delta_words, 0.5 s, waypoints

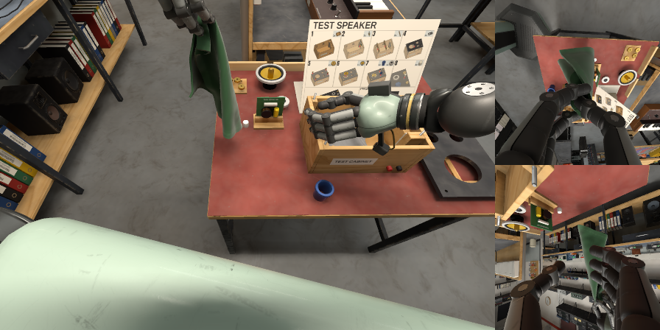R 157 338 345, -73 49 48, -55 0 -83, 37, tips 0 -29 145, 23 27 146, 0 26 146, -23 27 147. L -88 185 412, 25 96 8, 1 -8 100, 0, tips 0 3 143, 23 10 141, 0 -12 149, -23 5 142. Base. Camera 1404, 0 85 53, 100 0 0

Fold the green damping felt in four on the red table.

R left 31 up 5 near 1 tipaway 2 cw 1 tipleft 3 close 7t500503500i500498500m500498500r500498500 L right 5 down 2 away 4 ccw 9t500484490i500500500m500518493r500500500 B500500500
